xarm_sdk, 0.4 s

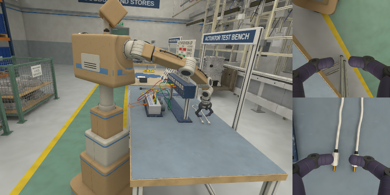R 445 -589 47, 36 6 -93, 58 -80 17, 23, tips 0 -20 130, 0 20 131. L 302 359 240, 0 0 -100, -29 96 0, 22, tips 0 19 130, 0 -19 131. Base. Camera -727 -894 550, 77 56 -32, 60 -80 5
right.set_servo_cartesian([445.1, -589.4, 46.9, 169.6, -18.9, 39.6])
right.set_gripper_position(157)
right.move_thumb(0.0, -20.1, 130.0)
right.move_index(0.0, 19.8, 130.7)
left.set_servo_cartesian([302.1, 359.1, 240.3, -179.8, -0.1, -162.9])
left.set_gripper_position(147)
left.move_thumb(0.0, 19.4, 130.2)
left.move_index(0.0, -18.9, 130.5)
base.move(0.0, 0.0, 0.0)

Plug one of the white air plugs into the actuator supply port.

right.set_servo_cartesian([439.4, -589.2, 10.2, 169.3, -18.6, 35.4])
right.set_gripper_position(88)
right.move_thumb(0.0, -17.0, 129.0)
right.move_index(0.0, 15.1, 128.7)
left.set_servo_cartesian([302.1, 359.2, 240.2, -179.8, -0.1, -162.9])
left.move_thumb(0.0, 19.8, 130.3)
left.move_index(0.0, -19.5, 130.8)
